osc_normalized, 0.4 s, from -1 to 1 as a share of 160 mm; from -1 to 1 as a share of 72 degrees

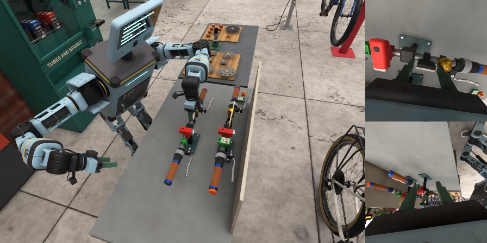R 429 -432 228, 20 70 -69, -96 1 -27, 49. L 518 39 182, 0 1 -100, -33 94 1, 59. Base. Camera 1022 -613 987, -46 52 -72, 79 61 -6

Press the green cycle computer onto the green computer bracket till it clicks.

[0.000, 0.000, 0.000, 0.000, 0.000, 0.000, 0.11, -0.002, 0.001, 0.006, 0.000, 0.000, 0.000, -0.07, 0.000, 0.000, 0.000]
